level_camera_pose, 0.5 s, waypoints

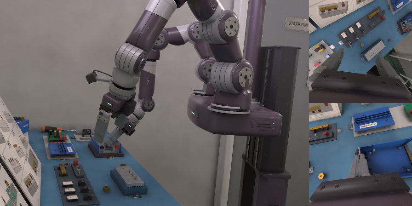R -165 369 1407, -64 73 -24, -35 0 94, 2. L -110 215 954, -23 90 37, 43 -25 87, 94. Base. Camera 431, 1 14 99, 100 -7 0
R459592602436573476465500594002 L473554488477590537543475587094 B500500500

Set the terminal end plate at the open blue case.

R459594602436573476465500594000
